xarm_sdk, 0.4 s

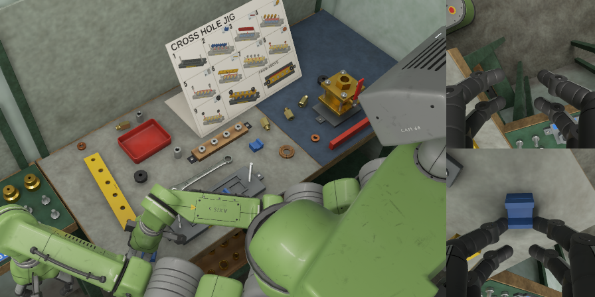R 484 275 27, 24 25 -94, -72 69 0, 23, tips 19 -19 147, 18 20 148, -18 17 147, -18 -17 147. L 476 487 134, 0 0 -100, 40 92 0, 35, tips 18 26 147, 18 -25 146, -18 -26 146, -18 25 146. Base. Camera -101 474 1210, 48 -38 -79, -62 -79 1
right.set_servo_cartesian([484.4, 275.2, 27.2, 180.0, 20.0, -133.8])
right.set_gripper_position(157)
right.move_thumb(18.5, -19.5, 147.4)
right.move_index(18.4, 19.8, 147.8)
right.move_middle(-18.4, 17.3, 146.8)
right.move_ring(-18.4, -17.3, 146.8)
left.set_servo_cartesian([476.4, 486.8, 134.1, -179.9, -0.1, 156.7])
left.set_gripper_position(239)
left.move_thumb(18.2, 26.0, 146.6)
left.move_index(18.4, -25.4, 146.3)
left.move_middle(-18.4, -25.5, 146.3)
left.move_ring(-18.4, 24.7, 146.1)
base.move(0.0, 0.0, 0.0)

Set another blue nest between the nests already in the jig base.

right.set_servo_cartesian([484.2, 274.7, 27.2, 179.9, 20.0, -133.8])
right.set_gripper_position(42)
right.move_thumb(18.5, 4.3, 134.7)
right.move_index(18.4, -15.2, 128.2)
right.move_middle(-18.4, -13.7, 129.1)
right.move_ring(-18.4, 13.5, 129.0)
left.set_servo_cartesian([476.5, 486.9, 134.0, -179.9, -0.1, 156.7])
left.set_gripper_position(237)
left.move_thumb(18.2, 26.1, 146.6)
left.move_index(18.4, -26.0, 146.3)
left.move_middle(-18.4, -25.3, 146.3)
left.move_ring(-18.4, 25.0, 146.2)
base.move(0.1, 0.1, 0.0)
